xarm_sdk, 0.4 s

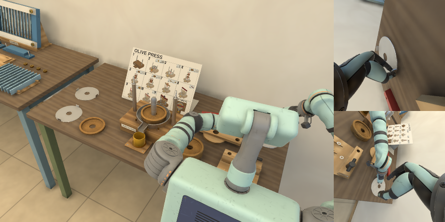R 546 -90 1036, 19 -14 -97, 41 91 -5, 26, tips 13 10 105, 13 60 106, 5 37 63. L 703 15 796, 50 40 -77, -48 87 14, 0, tips 13 -33 102, 14 -43 103, 5 -38 53. Base. Camera -397 -17 1720, 70 34 -62, 47 -88 5
right.set_servo_cartesian([546.4, -89.9, 1036.2, -176.9, 13.6, 156.2])
right.set_gripper_position(270)
right.move_thumb(12.7, 10.0, 104.6)
right.move_index(12.6, 59.8, 105.5)
right.move_middle(5.5, 36.7, 62.8)
left.set_servo_cartesian([703.3, 14.7, 795.6, 170.0, 38.3, -157.2])
left.set_gripper_position(0)
left.move_thumb(13.4, -33.3, 102.4)
left.move_index(14.3, -43.1, 103.0)
left.move_middle(5.5, -37.7, 52.7)
base.move(0.0, 0.0, 0.0)

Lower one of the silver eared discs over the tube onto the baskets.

right.set_servo_cartesian([620.6, -82.1, 966.7, -174.9, 23.7, 167.7])
right.set_gripper_position(121)
right.move_thumb(12.7, 19.0, 103.7)
right.move_index(12.7, 50.3, 103.6)
right.move_middle(5.5, 36.7, 61.8)
left.set_servo_cartesian([713.2, 43.8, 795.4, 170.0, 38.3, -167.3])
left.move_thumb(16.9, -53.7, 92.4)
left.move_index(17.0, -26.9, 95.1)
left.move_middle(5.5, -37.7, 52.6)
base.move(0.0, 0.1, 0.0)
